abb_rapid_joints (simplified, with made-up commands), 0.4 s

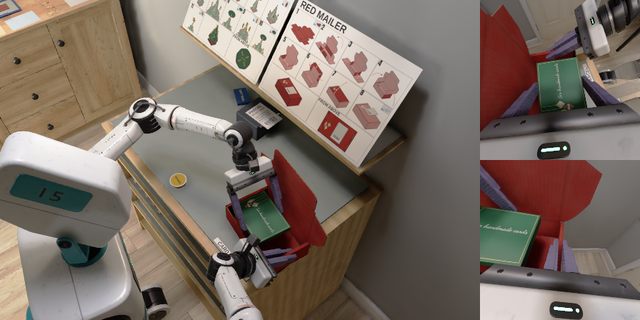R joints 121 31 -129 127 -144 65 -66, 554 -123 65, 83 5 -55, 6 -100 0, 9. L joints 102 26 -88 80 -63 72 -35, 526 -3 121, 2 -53 -85, -100 -4 0, 111. Torso joints 209. Base. Camera 188 -565 1190, 27 57 -78, 90 -44 -1
T_ROB_R: MoveAbsJ [121.3,30.9,-129.0,126.7,-143.5,65.5,-66.5], v10, fine, tool0;
T_ROB_R: g_MoveTo 8.9;
T_ROB_L: MoveAbsJ [101.7,26.4,-88.2,79.7,-63.1,72.2,-34.7], v10, fine, tool0;
T_ROB_L: g_MoveTo 110.5;
Set_torso [208.7];
Set_base [0.0,0.0,0.0];

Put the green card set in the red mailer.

T_ROB_R: g_MoveTo 6.3;
T_ROB_L: MoveAbsJ [98.1,26.4,-89.5,79.1,-65.5,68.8,-36.2], v100, fine, tool0;
T_ROB_L: g_MoveTo 105.6;
Set_base [-0.1,0.1,0.0];
